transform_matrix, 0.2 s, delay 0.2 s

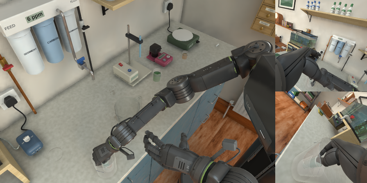R 682 22 72, 11 -10 -99, 90 42 5, 0, tips 13 34 104, 13 48 105, 6 38 53, -8 36 47, -18 35 43. L 463 107 432, 10 -89 -45, -99 -3 -16, 81, tips 13 10 103, 18 -89 104, 3 -89 105, -11 -90 102, -24 -88 86. Camera 550 381 923, -3 -66 -75, -100 5 0
right matrix: -0.414 0.904 0.108 0.682 0.900 0.424 -0.103 0.022 -0.139 0.055 -0.989 0.072; gripper: 0.000; thumb: 0.013 0.034 0.104; index: 0.013 0.048 0.105; middle: 0.006 0.038 0.053; ring: -0.008 0.036 0.047; little: -0.018 0.035 0.043
left matrix: -0.130 -0.986 0.101 0.463 -0.463 -0.030 -0.886 0.107 0.877 -0.162 -0.453 0.432; gripper: 0.081; thumb: 0.013 0.010 0.103; index: 0.018 -0.089 0.104; middle: 0.003 -0.089 0.105; ring: -0.011 -0.090 0.102; little: -0.024 -0.088 0.086

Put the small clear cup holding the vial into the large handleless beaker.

right matrix: -0.414 0.904 0.109 0.682 0.900 0.424 -0.103 0.020 -0.139 0.055 -0.989 0.073; thumb: 0.013 0.042 0.101; index: 0.014 0.041 0.102; ring: -0.008 0.035 0.047
left matrix: -0.131 -0.986 0.102 0.463 -0.464 -0.030 -0.885 0.108 0.876 -0.163 -0.454 0.432
